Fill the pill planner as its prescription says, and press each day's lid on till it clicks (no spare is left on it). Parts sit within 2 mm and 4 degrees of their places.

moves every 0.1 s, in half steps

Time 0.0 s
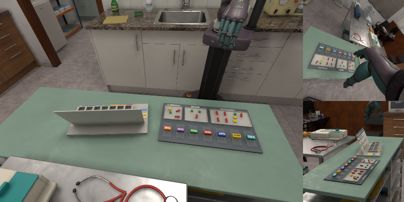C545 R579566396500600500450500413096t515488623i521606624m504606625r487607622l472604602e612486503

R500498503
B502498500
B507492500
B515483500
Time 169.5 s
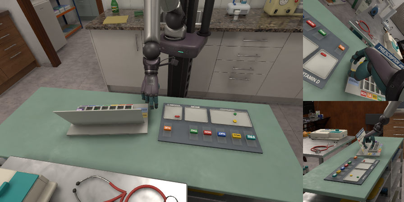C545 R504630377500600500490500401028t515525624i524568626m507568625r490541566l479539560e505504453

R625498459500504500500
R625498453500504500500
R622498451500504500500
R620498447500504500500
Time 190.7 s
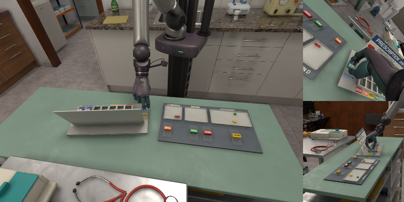C545 R489633381500600501496501400014t515532625i524561626m506561625r490541557l478541552e488509459

R363498512499496499500
R363496506
R363496503
R364498499499498501500e411604581
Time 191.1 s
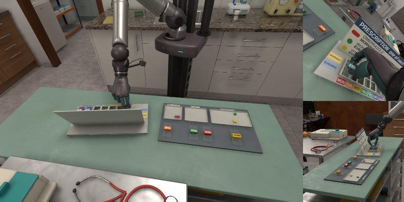C545 R465633383501600500498500400014t515532625i524561626m506561625r490541557l478541552e466524477

R367498499499496501500e426606565
R370500499
R374498497
R388500496
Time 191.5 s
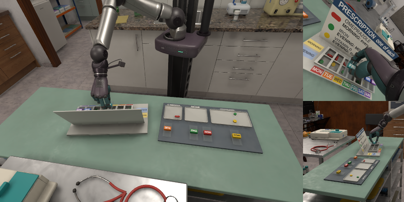C545 R442633382500600500500500400014t515532625i524561626m506561625r490541557l478541552e455541487

R405500498500498500500
R429504498
R450508499
R473508500
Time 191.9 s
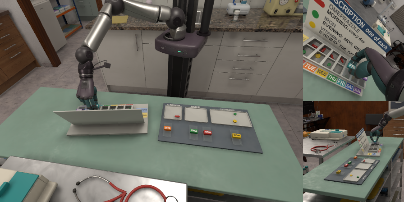C545 R427634382501600500501500400014t515532625i524561626m506561625r490541557l478541552e451550487

hold
hold
hold
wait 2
R504500498
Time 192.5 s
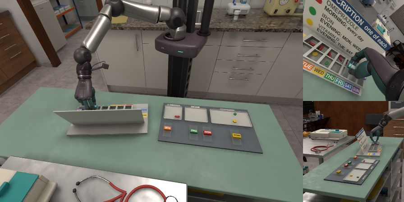C545 R425635382500600500501500400014t515532625i524561626m506561625r490541557l478541552e451552487

hold
R506498500
R504498501
hold
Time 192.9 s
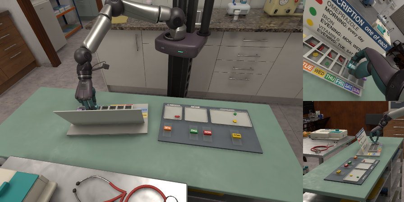C545 R426635381500600500501500400014t515532625i524561626m506561625r490541557l478541552e451551486

hold
R501510501500504500500
R500522503500506500500
R500528503
R500526503
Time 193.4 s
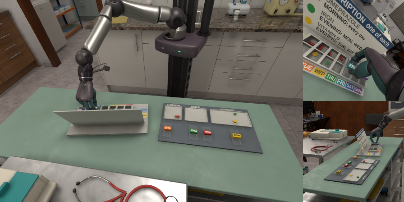C545 R426638382500600500498500400014t515532625i524561626m506561625r490541557l478541552e451552486

R501520501
R501518501
R501518501
R501524501m500497500r499501500
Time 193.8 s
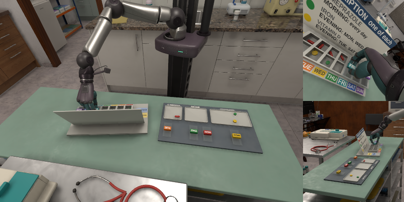C545 R426640382500600500498500400014t515532625i524560626m506561625r490541557l478541552e451554485

R501528501
R501532501m500496499
hold
R503532503500500500500
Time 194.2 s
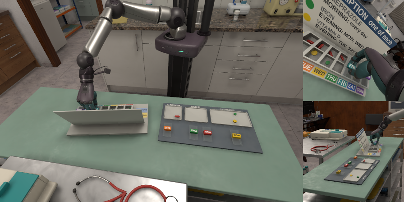C545 R426640381500600500498500400014t515531625i524560625m507560625r489542558l478541552e451554485

R503524503
R503514503
R503504503
R503496503
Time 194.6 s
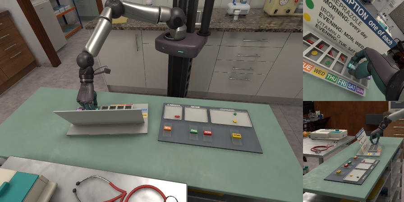C545 R426640381500600500498500400014t515531625i524560626m507560625r489542558l478541552e451553485

R503492503
R503490503
hold
hold
R501492501
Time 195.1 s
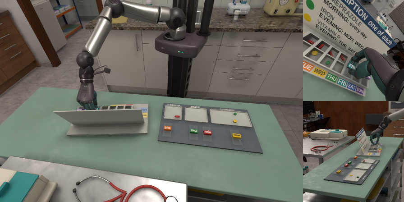C545 R426640382500600500498500400014t515532625i524561626m507561626r489542558l478541552e451553486

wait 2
R501494501t500504499i499498499m500498499
Rt500499500i500499500m500499500
Rt500498500i500502500m500502500
R501492501t500496500i500504500m500504500
R501482501t500493499i500508499m500508499r500500502l500500502e500498503
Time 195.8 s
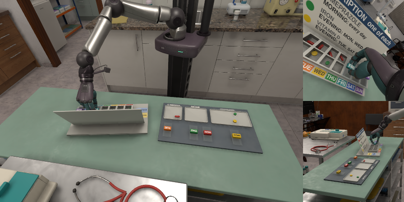C545 R426639381500600499498499400018t515530625i524562626m507562626r489542558l478541552e451552486

R506468503t500496499m500506499r500500503l500499504
R523454502t500498500i500503500r500500504
R545450503m499500500r500500504l501498504
R578460503r500500502
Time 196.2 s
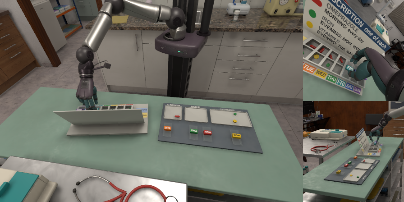C545 R429633382500600500498500400029t515525624i524568626m507569625r490542562l478540556e452547487

R604476504500502500500r500500502l501499503
R622490505500504500500r500500502
R629498506500506500500
R631500507r500499501l500500501
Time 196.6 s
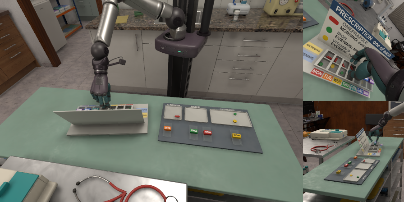C545 R447630382500600499496499400028t515525625i524568626m506568625r490542564l479539559e459533485

R631500507501504499500r500499501
R632498505501504499500
R632498503500506500500r500499501
R630498498500506500500
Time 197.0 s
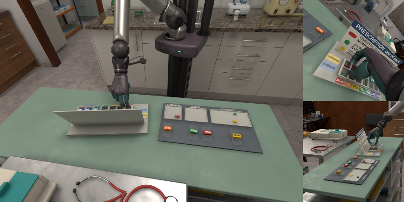C545 R470630383500600500493500400028t515525625i524568626m506568625r490541565l478539559e473516473

R630498493
R627498484500504500500
R626498476500504500500
R624498466500506500500
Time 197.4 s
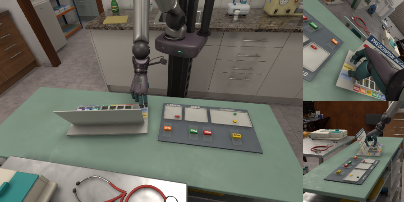C545 R492630380500600500490500401028t515525625i524568626m506568625r490540566l478539559e497505457

R622498459
R618498450500504500500
R614498441500504500500
R611498433500506500500
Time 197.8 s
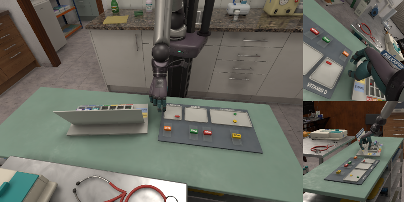C545 R513630372501600500487500401028t515525625i524568626m506568625r490540566l478539559e520503445

R608498430
R602498428500504500500
R598498429
R587500436500502500500
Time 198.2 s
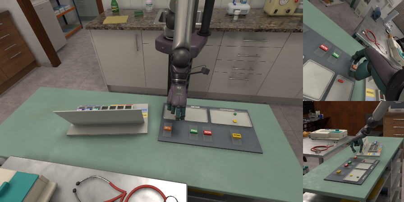C545 R531630359501600500484500401028t515525625i524568626m506568625r490540566l478539559e539507439

R576502445
R557508460
R541512472
R520510486
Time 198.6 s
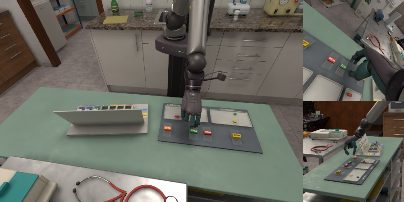C545 R542631350501600501484501401028t515525625i524568626m506568625r490540566l478539559e549512435

R508504494499500501500
hold
hold
hold
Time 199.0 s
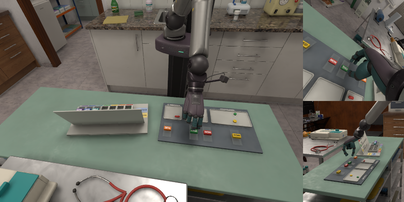C545 R543632349500600500484500401028t515525625i524568626m506568625r490540566l478539560e551513434

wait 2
R497498506
hold
R496498504
hold
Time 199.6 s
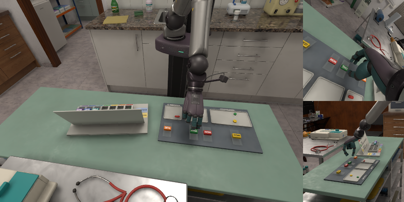C545 R543632349500600500484500401028t515525625i524568626m506568625r490540566l478539559e551513434

hold
hold
R501510501
R504524498
R507540498
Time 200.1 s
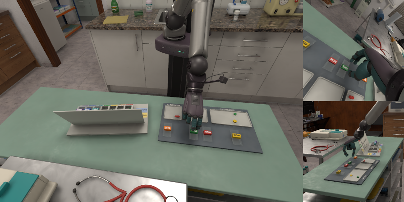C545 R543634349500600500484500401028t515525625i524568626m506568625r490540566l478539560e551514433

R507548495
R504548498
R503544500
R500534503
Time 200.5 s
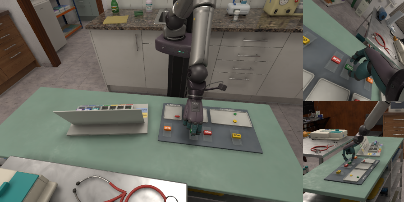C545 R544642348500600500484500401028t515525625i524568626m506568625r490540566l478539559e554520429

R500524503
hold
R499504501
hold
Rt500506500i500494500m500495500
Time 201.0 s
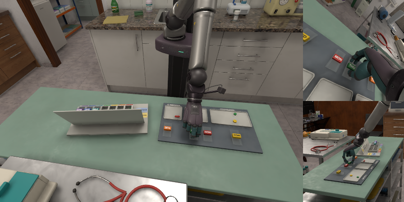C545 R544645348500600500484500401028t515525625i524568626m506568625r490540566l478539559e554522427

hold
Rt500507500i500494500m500494500
Rt500507500i500493500m500494500
Rt500507499i499499499
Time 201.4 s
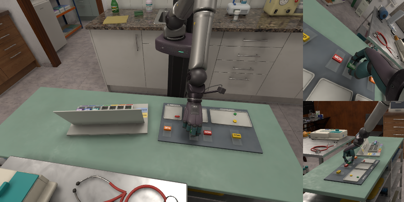C545 R544645348500600500484500401017t515530625i524562626m506562626r490540566l478539559e554522427

Rt500507499m500500499
Ri499496498m500498498
Rt501509497i499493499m500495498r500500497l501500498
Rm500494498
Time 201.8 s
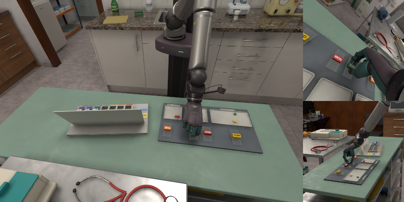C545 R544645348500600500484500401015t515532625i524561625m506562625r490540565l478539559e554522427

Rl501501497
Rr500500497l501500497
Rm500496499
Rr500500497l500500498
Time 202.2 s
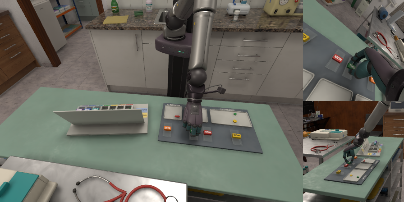C545 R544645348500600500484500401014t515531625i524560626m506561625r490540561l479539555e554522427

Rr500501497l500500498
R499494504
R499480504r500501498l500501498
R497460506
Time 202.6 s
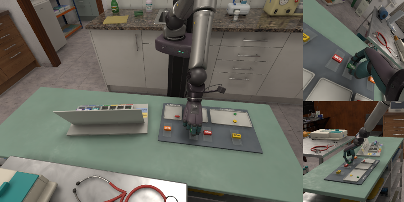C545 R544644349500600500484500401014t515531625i524560626m507561626r490541558l478540553e554521428

R492438509
R472436523r500501499l500501499
R442448544500498500500
R416468564
